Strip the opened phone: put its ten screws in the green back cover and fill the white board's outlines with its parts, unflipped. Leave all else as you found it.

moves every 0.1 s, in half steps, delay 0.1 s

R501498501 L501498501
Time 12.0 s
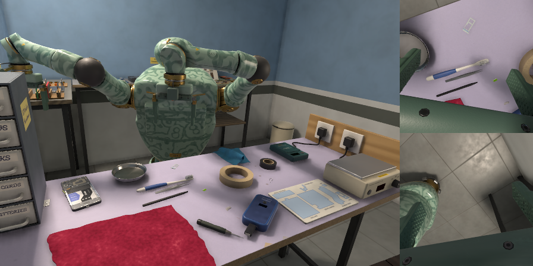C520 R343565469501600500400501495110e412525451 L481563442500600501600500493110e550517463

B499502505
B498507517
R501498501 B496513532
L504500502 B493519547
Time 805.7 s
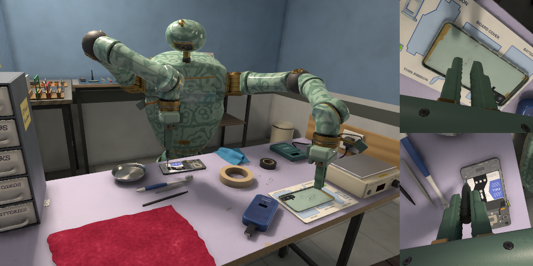C520 R478581432500600500482500598011e415504462 L592595403503600491433495426012e596527480

R501498501499614499500
R501498501499614499500e507490505
R501498501499614499500
R500498500499614499500
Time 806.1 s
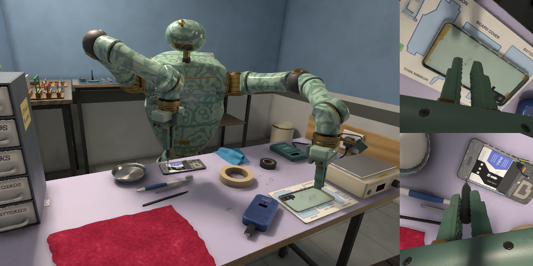C520 R478580432500600500563500577011e416503462 L592595403503600491433495426012e596527480

R499500501500614500500
R499500501500614500500
R501498501499614499500
R501498501499614499500e508488506
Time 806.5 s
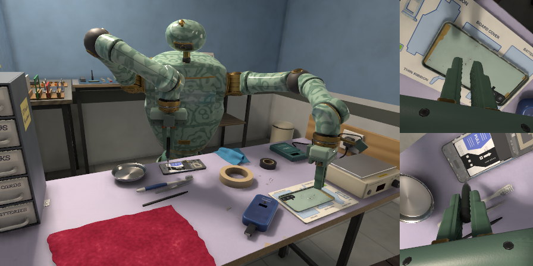C520 R478581432500600500600500502011e417502463 L592595403503600491433495426012e596527480

R500498500500614500500
R500498500500614500500
R499500501497606500500
R499498501499566499500
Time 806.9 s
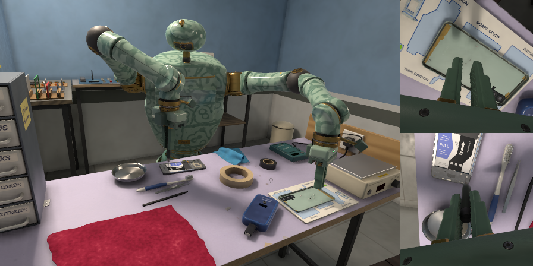C520 R478580432500600500566500425011e419500464 L592595403503600491433495426012e596527480

R500498503500524500500
hold
hold
R500502500
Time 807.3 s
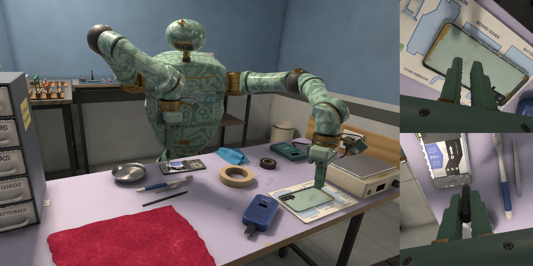C520 R478581432500600500541500409011e419499464 L592595403503600491433495426012e596527480

R499506499
R499508499
R500506500
hold
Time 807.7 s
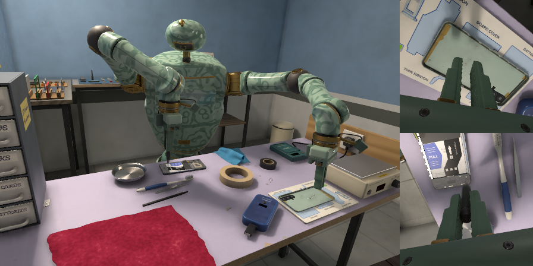C520 R478582432500600500542500409011e419500464 L592595403503600491433495426012e596527480

R500500503
hold
hold
R500498503
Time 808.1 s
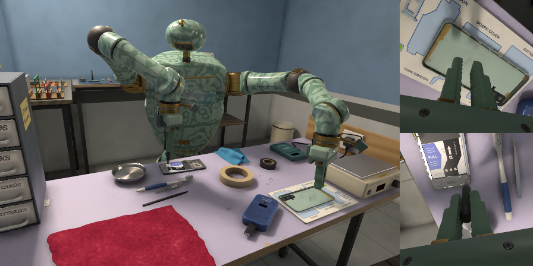C520 R478582432500600500542500409011e419500463 L592595403503600491433495426012e596527480

R500496503
hold
hold
R500500500
